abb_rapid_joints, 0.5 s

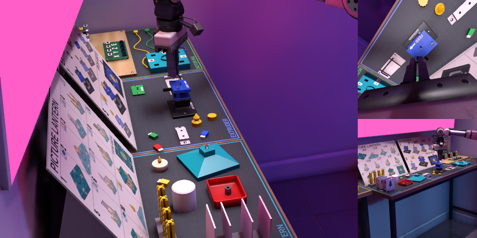R joints 48 90 -83 102 91 -96 -106, 746 26 106, 0 1 -100, 34 94 1, 7. Torso joints 581. Camera 614 1486 763, 8 -87 -48, -100 -5 -7
MoveAbsJ [48.0,90.1,-83.1,102.0,91.5,-96.4,-105.8], vmax, fine, tool0;
g_MoveTo 6.9;
Set_torso [581.4];

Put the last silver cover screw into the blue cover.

MoveAbsJ [47.9,89.6,-83.7,102.1,90.8,-96.1,-105.6], vmax, fine, tool0;
g_MoveTo 0.0;
